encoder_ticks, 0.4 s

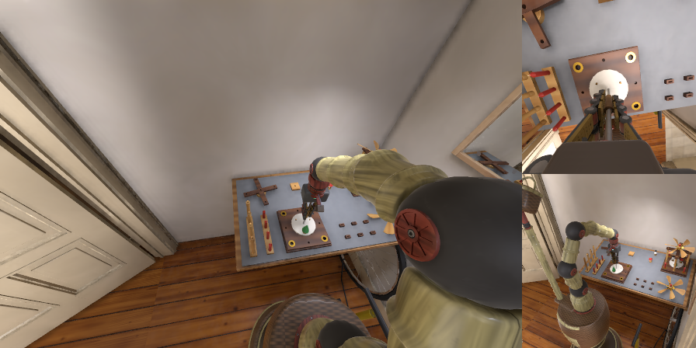R joints 0 -9 34 107 0 48 -2, 467 -4 148, 0 -1 -100, 3 -100 1, 12. Torso joints 173. Base. Camera 56 193 825, 69 1 -72, 2 -100 0
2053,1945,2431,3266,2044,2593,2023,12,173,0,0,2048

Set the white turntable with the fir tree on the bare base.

2054,1950,2437,3267,2044,2583,1937,0,173,0,0,2048
